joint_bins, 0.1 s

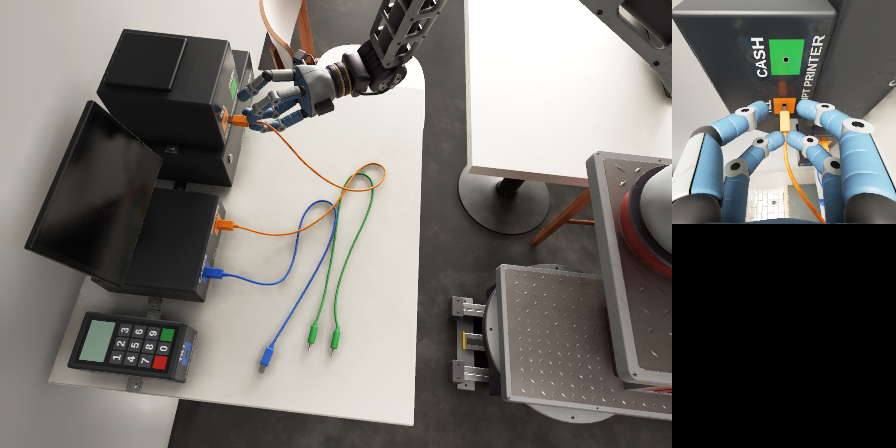R joints 33 68 99 115 81 11, 886 -166 139, 86 51 -5, -4 -4 -100, 27, tips 18 -23 147, 18 21 147, -18 9 147, -18 -7 146. Torso joints 511. Camera 712 311 759, 1 -41 -91, -99 -11 4

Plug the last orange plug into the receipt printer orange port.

128 128 127 128 128 129 56 128 128 128 128 128 128 128 128 128 128 128 128 128
